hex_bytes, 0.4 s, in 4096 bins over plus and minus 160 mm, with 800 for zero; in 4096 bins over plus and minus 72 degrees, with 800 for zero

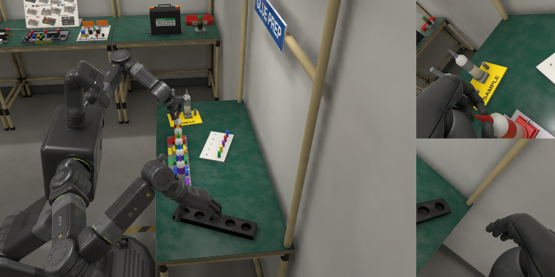R -33 875 787, 0 100 0, 98 0 20, 96, tips 15 -12 123, 21 106 124, 4 106 125, -13 107 122, -28 104 102. L -147 1001 1516, 1 100 1, -31 2 -95, 3, tips 18 -33 107, 19 -58 108, 6 -45 63, -10 -42 56, -22 -42 51. Base. Camera 1898, 0 60 80, 100 0 0

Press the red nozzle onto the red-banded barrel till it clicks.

7F97F07FC8008008000008008008008008008008008008008008008008008008007F780A879800800800FFD8067CD7D380782D7D28008008007FC7F38027F98007EF800800800
